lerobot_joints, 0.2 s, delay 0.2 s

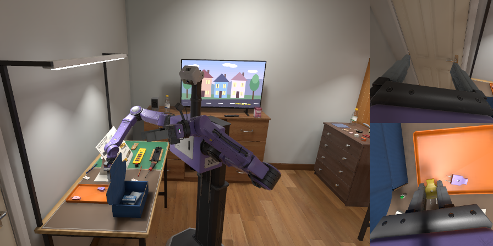R joints 107 65 46 106 84 54 -44, 485 -288 852, 12 25 -96, 89 -46 0, 27. L joints 138 93 84 129 56 57 4, 497 325 1385, 98 -19 -7, -20 -93 -30, 94. Torso joints 779. Base. Camera 790 1010 1687, -52 -79 -32, -84 55 2
{"right_j1.pos": 107.2, "right_j2.pos": 64.5, "right_j3.pos": 45.9, "right_j4.pos": 105.9, "right_j5.pos": 84.3, "right_j6.pos": 54.2, "right_j7.pos": -43.9, "right_grip.pos": 29, "left_j1.pos": 138.3, "left_j2.pos": 92.9, "left_j3.pos": 84.5, "left_j4.pos": 128.7, "left_j5.pos": 56.2, "left_j6.pos": 57.4, "left_j7.pos": 4.4, "left_grip.pos": 100, "t1.pos": 778.8, "forward.pos": 0.0, "left.pos": 0.0, "turn_left.pos": 0.0}

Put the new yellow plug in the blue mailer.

{"right_j1.pos": 120.4, "right_j2.pos": 72.7, "right_j3.pos": 44.4, "right_j4.pos": 113.4, "right_j5.pos": 79.8, "right_j6.pos": 69.1, "right_j7.pos": -46.7, "right_grip.pos": 18, "left_j1.pos": 138.3, "left_j2.pos": 92.9, "left_j3.pos": 84.5, "left_j4.pos": 128.7, "left_j5.pos": 56.2, "left_j6.pos": 57.4, "left_j7.pos": 4.4, "left_grip.pos": 100, "t1.pos": 778.9, "forward.pos": -0.2, "left.pos": 0.0, "turn_left.pos": 0.0}
